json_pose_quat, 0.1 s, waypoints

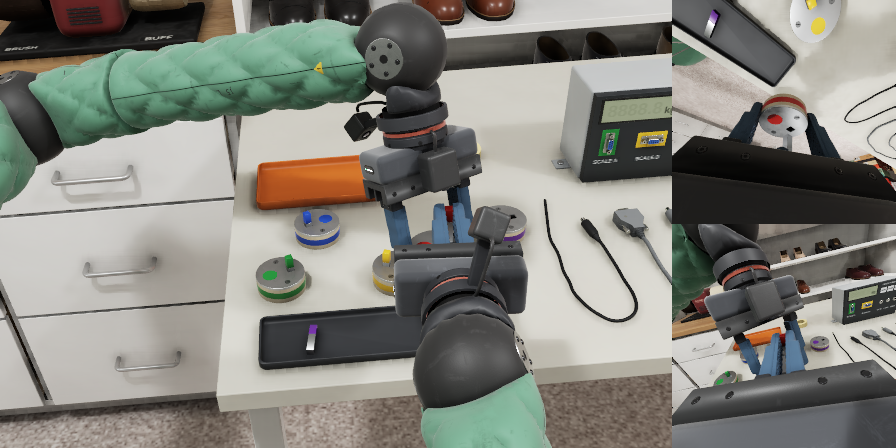R 607 596 163, -2 100 -3, 100 2 3, 7. L 595 604 114, 17 -28 -94, 86 51 0, 59. Camera 552 14 585, -8 80 -59, 100 6 -5
{"right": {"position": [0.607, 0.596, 0.163], "rotation": [0.489, -0.497, -0.519, -0.494], "gripper": 0.007}, "left": {"position": [0.595, 0.604, 0.114], "rotation": [0.147, 0.487, 0.857, -0.083], "gripper": 0.059}}

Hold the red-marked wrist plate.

{"right": {"position": [0.608, 0.600, 0.157], "rotation": [0.493, -0.497, -0.521, -0.488], "gripper": 0.000}, "left": {"gripper": 0.049}}
